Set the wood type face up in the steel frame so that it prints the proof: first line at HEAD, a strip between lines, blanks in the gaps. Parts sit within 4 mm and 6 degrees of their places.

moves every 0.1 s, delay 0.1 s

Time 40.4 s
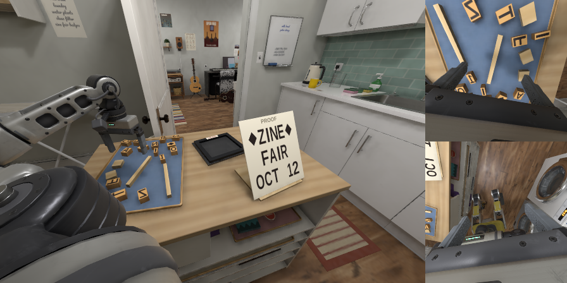C531 R575499243500600500570500429110e580473178 L426574352500600500400500510110e392541292 E545532

L501502500500500500460
L502509501500500500460e499494498
L502517501500501500460e498489495
L503527501499501500478e499494497
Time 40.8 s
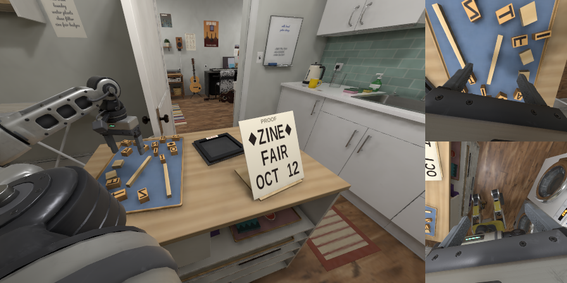C531 R575499243500600500570500429110e580473178 L426576352500600500400500510074e392540291 E545532

L503533502e500499500
L503530502e500501500
L502522501e500501500
L502512501e500500500
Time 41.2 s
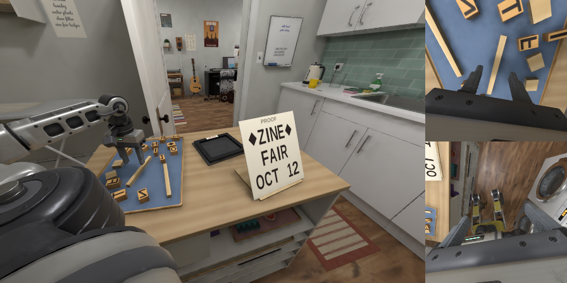C531 R575499243500600500570500429110e580473178 L427589352500600499401500511052e391539290 E545532

L501504500e500500500
Le500500500
hold
hold
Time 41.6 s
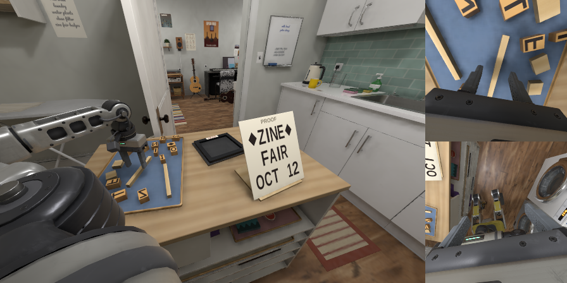C531 R575499243500600500570500429110e580473178 L428592353500600499401500511052e392539291 E545532

L499504500500500500474
L498510501
L498515501
L499517501
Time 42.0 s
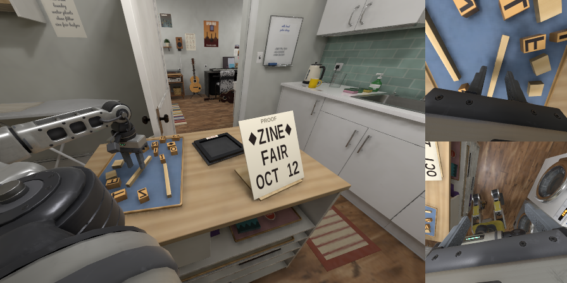C531 R575499243500600500570500429110e580473178 L427593353500600499401500511026e391539290 E545532

L499514500501500501500
L499509500
hold
L500501500
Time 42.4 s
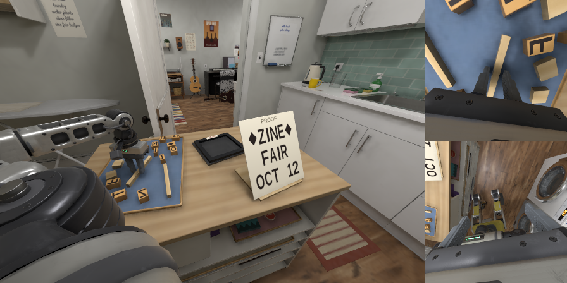C531 R575499243500600500570500429110e580473178 L427599353499600500401499511026e391538290 E545532

hold
hold
L500500500500500500482
hold
hold
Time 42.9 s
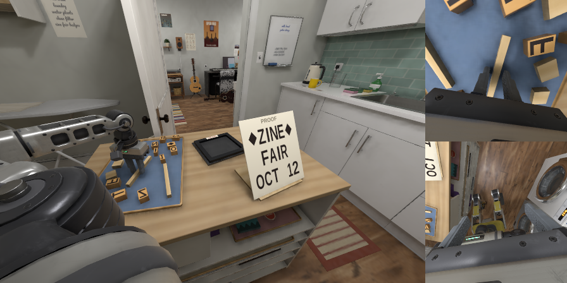C531 R575499243500600500570500429110e580473178 L427600353499600500401499511015e391538290 E545532

hold
hold
L500500500500500499496
Le500503499
hold
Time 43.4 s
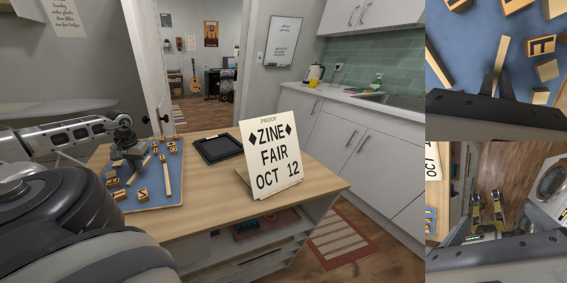C531 R575499243500600500570500429110e580473178 L427600353500600500401500511013e391538290 E545532

L500500500
hold
hold
L500495500
L500489500
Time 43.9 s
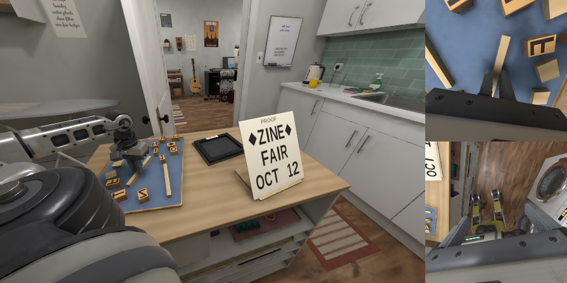C531 R575499243500600500570500429110e580473178 L427600353500600500401500511013e391539290 E545532

L500483500
L502479501500499500500
L508479503500494501500e503502508
L517481507500488501500
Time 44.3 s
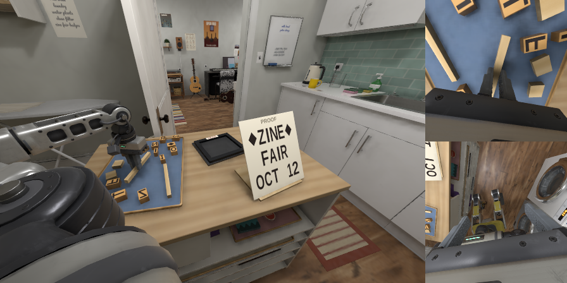C531 R575499243500600500570500429110e580473178 L427593353500600500401500510013e391539290 E545532

L532487514500479500500
L545494520500471500500
L555498525501464500500
L561500527502459500500
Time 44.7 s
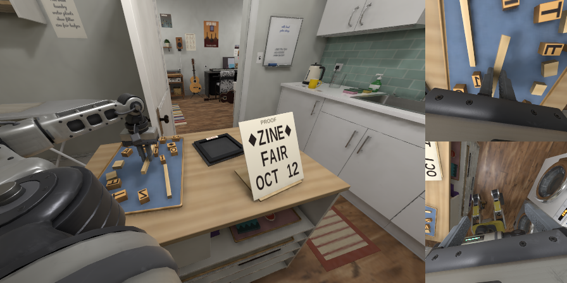C531 R575500243500600500570500429110e580473177 L440588359499600500402499480013e396538302 E545532

L563500527502457500500
L563500528501457500500
L563500528501456500500
L564500528502456500500
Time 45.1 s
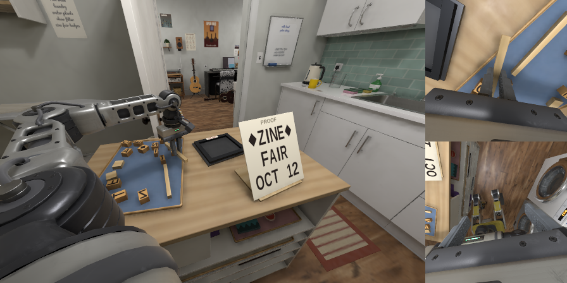C531 R575500243500600500570500429110e580473177 L467588370498600501432499427013e413536323 E545532

L564501528502457501500e561496533
L563502529501457501500e566495528
L562503529501458501500e568496520
L558504526501460501500
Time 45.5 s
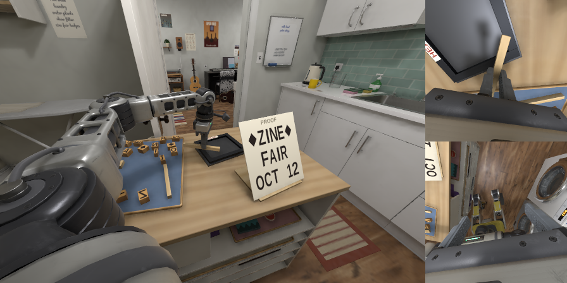C531 R575499243500600500570500429110e580473177 L495589382496600500490499400013e440534339 E545532

L548504522501466501500
L537504517502474500500
L522503511502484500500
L509503506501492500500
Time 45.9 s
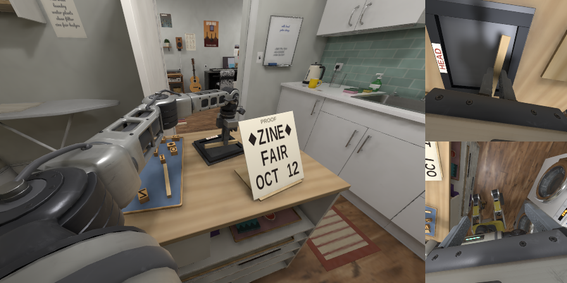C531 R575499243500600500570500429110e580473178 L516590391495600498540500408013e467534342 E545532

L502501503
hold
hold
L500500500
